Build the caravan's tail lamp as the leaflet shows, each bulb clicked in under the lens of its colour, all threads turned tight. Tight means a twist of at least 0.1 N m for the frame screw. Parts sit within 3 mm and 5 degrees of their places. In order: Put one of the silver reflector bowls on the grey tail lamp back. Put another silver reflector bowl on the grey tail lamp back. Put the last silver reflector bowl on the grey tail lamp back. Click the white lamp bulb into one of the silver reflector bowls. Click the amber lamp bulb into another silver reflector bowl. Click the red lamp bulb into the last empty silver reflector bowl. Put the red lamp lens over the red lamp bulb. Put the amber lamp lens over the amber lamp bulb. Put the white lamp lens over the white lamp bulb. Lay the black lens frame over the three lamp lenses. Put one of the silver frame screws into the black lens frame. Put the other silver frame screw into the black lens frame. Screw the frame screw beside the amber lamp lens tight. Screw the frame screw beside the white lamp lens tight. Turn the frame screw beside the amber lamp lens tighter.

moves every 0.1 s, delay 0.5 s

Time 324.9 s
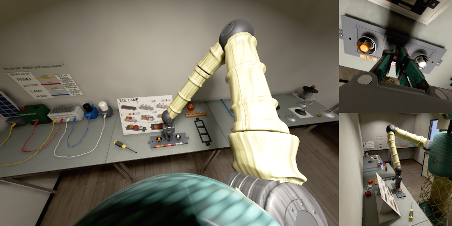C545 R500685368500600500599500515013e564526378 E478546

hold
hold
hold
hold
R502484501e510489494
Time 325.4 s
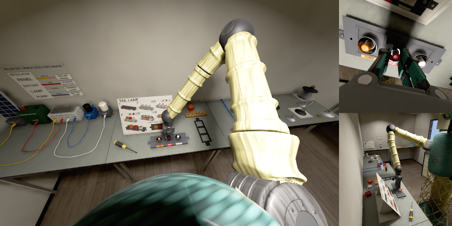C545 R500684368500600500599500515025e564525378 E478546

R506469505500501500540e520477488
R518467514502505499540e529475485
R529472523503509498540e534479483
R535478529503511498500e536484483
R537481533503512498500e535487484
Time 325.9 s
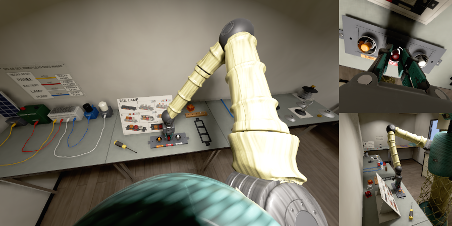C545 R500684368500600500599500515025e564525378 E478546

R534482535503512498500e530489485
R530481537504512498500e525490486
R524481541504512498500e517492489
R520480545504513497500e511494492
R513480547504513497500e503496496
